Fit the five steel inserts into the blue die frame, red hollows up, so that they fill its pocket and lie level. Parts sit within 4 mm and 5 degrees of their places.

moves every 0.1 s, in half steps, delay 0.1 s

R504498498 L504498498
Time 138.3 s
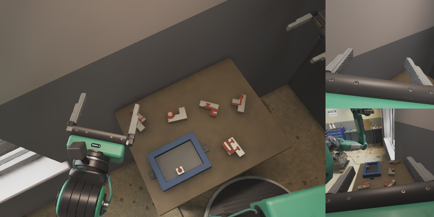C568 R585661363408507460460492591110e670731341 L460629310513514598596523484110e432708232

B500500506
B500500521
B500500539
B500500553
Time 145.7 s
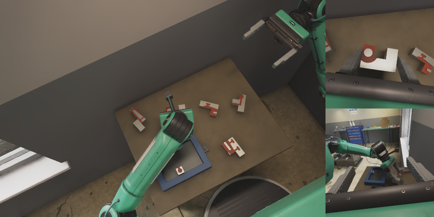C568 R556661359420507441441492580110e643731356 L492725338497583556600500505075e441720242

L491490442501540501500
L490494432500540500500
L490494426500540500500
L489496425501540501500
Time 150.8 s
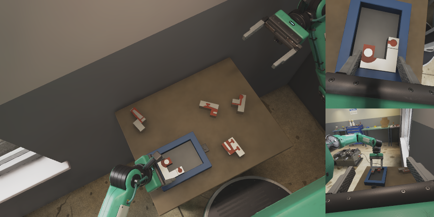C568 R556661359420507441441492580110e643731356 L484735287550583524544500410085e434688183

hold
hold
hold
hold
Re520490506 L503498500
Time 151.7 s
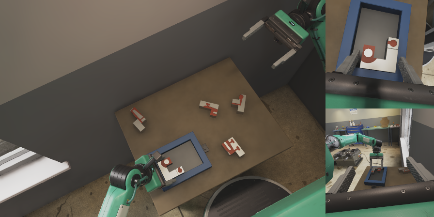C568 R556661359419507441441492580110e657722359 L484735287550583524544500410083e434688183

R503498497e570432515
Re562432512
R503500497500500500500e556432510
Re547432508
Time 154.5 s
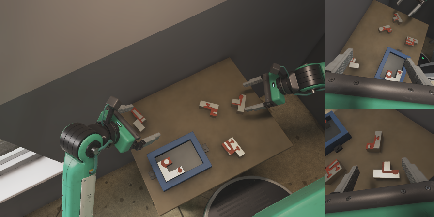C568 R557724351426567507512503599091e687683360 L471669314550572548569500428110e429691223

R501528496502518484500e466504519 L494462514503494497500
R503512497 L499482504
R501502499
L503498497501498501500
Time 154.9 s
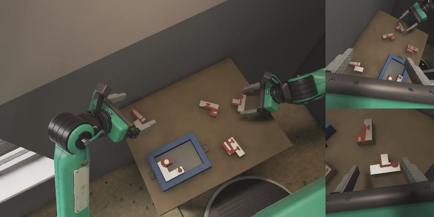C568 R557729350434573515523500597091e683684363 L469662317549571551572500430110e429690226

hold
hold
hold
hold
R503498497 L501498499
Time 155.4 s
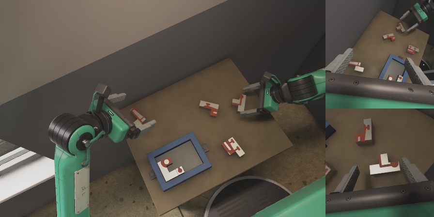C568 R557729351434573515522501597091e683684363 L469662317549571551572500431110e428690226

L500500500
hold
hold
hold
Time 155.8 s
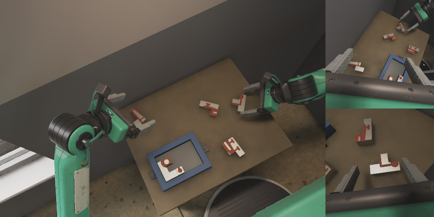C568 R557729350434573515522501597091e683684363 L469663317549571551572500431110e428690226

R497508503
R491518508500502500500
R488526511
R490526510
R494522506
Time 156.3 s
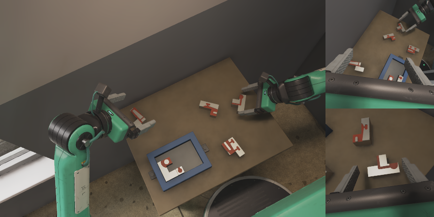C568 R555734352434573515523501597091e681687363 L469663317549571551572500431110e428690226

R500518503
R503512500
R503506497
hold
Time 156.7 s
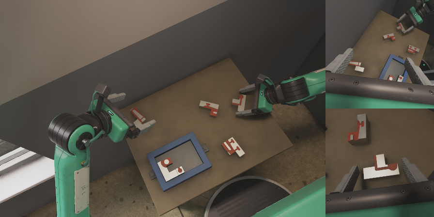C568 R554737353434573515523501597091e681688363 L469663317549571551572500431110e428690226

R501500499
R501498499500500500472
R501498499
hold
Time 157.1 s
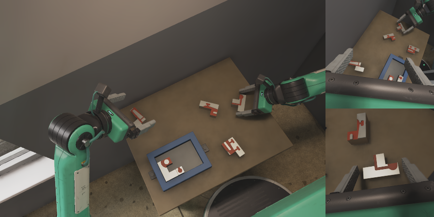C568 R554737353434573515523501597078e681688363 L469663317549571551572500431110e428690226

hold
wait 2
R501480499
R500458497
R493434490501496501500e491462508
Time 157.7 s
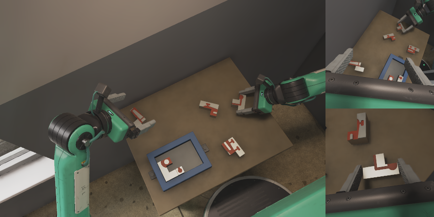C568 R554736353434574515523501597075e681687363 L469663317549571551572500431110e428690226

R485426478503492500500
R470442460501486501500
R454468441501478501500
R439488425501472501500e420498527
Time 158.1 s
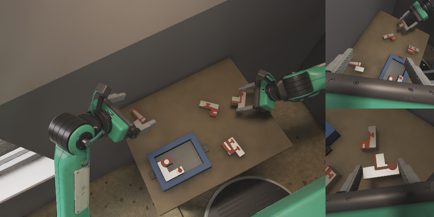C568 R549724347433574511516500599075e673681367 L469663317549571551572500431110e428690226

R429492415500470500500e402502528
R425496411499470501500e395504523
R427496410499470501500e392502518
R427496410501470501500e391500514
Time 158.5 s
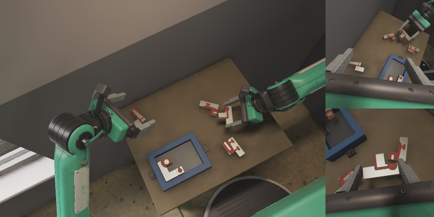C568 R534724330433574496494500600075e651682372 L469663317549571551572500431110e428690226

R428494411501470501500e390500506
R428494411501470501500e387502498
R429496412499470501500e388498491
R436502420499470501500e401500487
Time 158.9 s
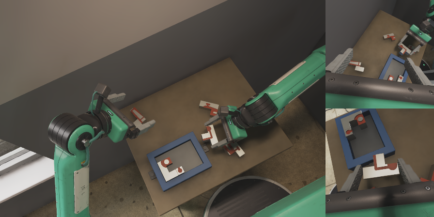C568 R518724311435574482473500596075e627682372 L469663317549571551572500431110e428690226

R447510434499474501500e422508486
R464516454500482503500e445514486
R481516471500488503500
R495510489
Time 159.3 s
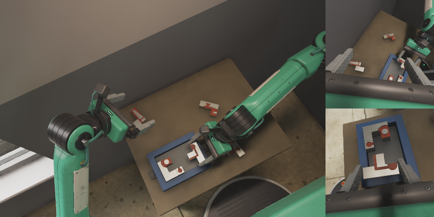C568 R507727299439574471457500590075e614684370 L469663317549571551572500431110e428690226

hold
hold
R504494499
hold
hold
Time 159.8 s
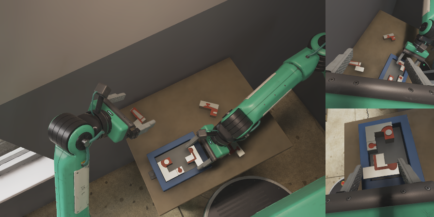C568 R506728298439573470456500590075e614684369 L469663317549571551572500431110e428690226

R503496500
R503496506
R503496509500502500500
R504496510
R503500506501502501500
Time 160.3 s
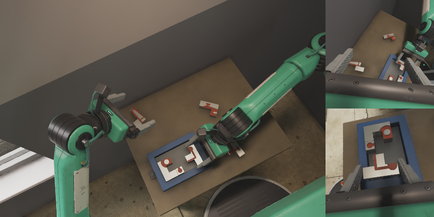C568 R506728299439574471457500590075e614684370 L469663317549571551572500431110e428690226

R503504503
R504506499
R504506499
R504506499
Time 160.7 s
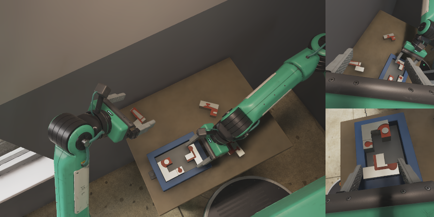C568 R506730300439574471457499590075e615685369 L469663317549571551572500431110e428690226

R504506499
R504506499
R504506499
R504506499
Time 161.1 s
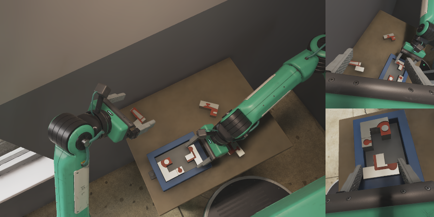C568 R506733300439574471457499590075e615687369 L469663317549571551572500431110e428690226

R504504499
R504500499
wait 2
R503500497500500500510
R503498497500500500509
hold
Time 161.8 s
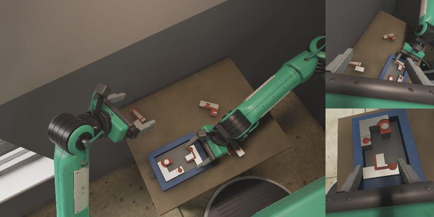C568 R506734300439573471457500590075e615688369 L469663317549571551572500431110e428690226

hold
hold
hold
hold
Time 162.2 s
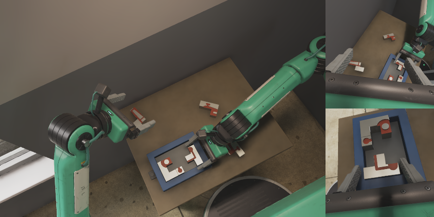C568 R506734300439574471457500590084e615688369 L469663317549571551572500431110e428690226

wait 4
R503498500
hold
hold
R504496499
R504482499
R503468500
R497470503500508500500
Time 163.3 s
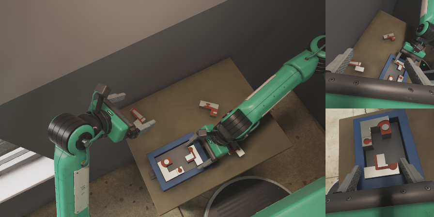C568 R506730300439573471457499590084e615686369 L469663317549571551572500431110e428690226

R491482505499516501482e489490497
R480492514499526501500
R470496521500534503500
R457498527500538503500
